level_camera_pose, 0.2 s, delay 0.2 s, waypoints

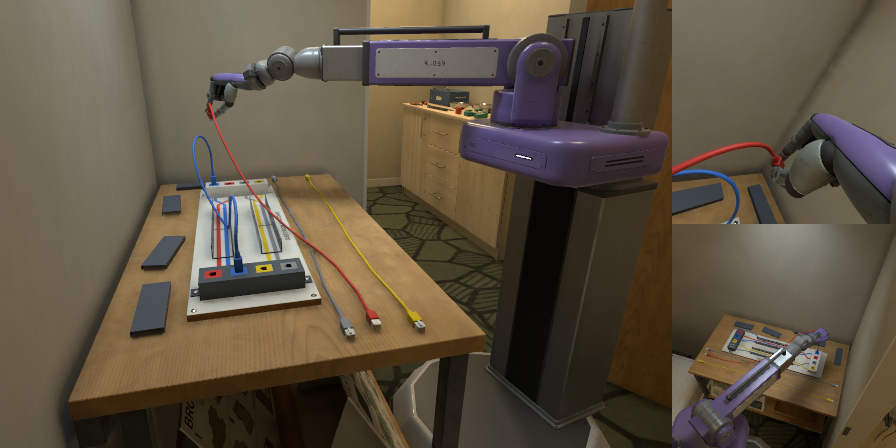R -319 128 1182, -51 86 5, -77 -48 42, 0, tips 15 36 122, 16 59 122, 7 32 70, -8 29 64, -17 31 56. Base. Camera 349, 0 35 94, 100 0 0
R420532546449586505423452542000t500500500i500500500m500500500r500500500l500500500 B500500500

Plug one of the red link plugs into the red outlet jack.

R423539546444582497437459566000t504522491i503483495r500500499l501500501
